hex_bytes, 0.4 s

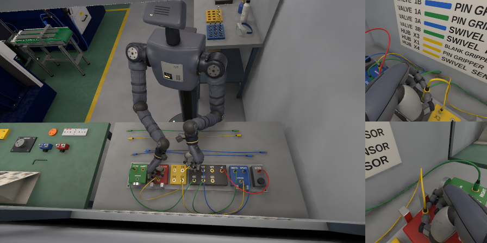R -224 994 170, 23 75 -62, -92 -4 -39, 2, tips 18 34 106, 19 57 108, 6 45 63, -10 43 55, -22 42 50. L -32 856 199, -43 77 -48, -74 1 67, 2, tips 19 -34 107, 18 -57 108, 6 -45 63, -10 -43 55, -22 -42 50. Base. Camera 1053, -7 87 49, 100 8 0

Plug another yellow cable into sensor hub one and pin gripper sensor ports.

8247F37E8800800800FF6800800800800800800800800800800800800800800800800800800800800800FFF800800800800800800800800800800800800800800800800800800
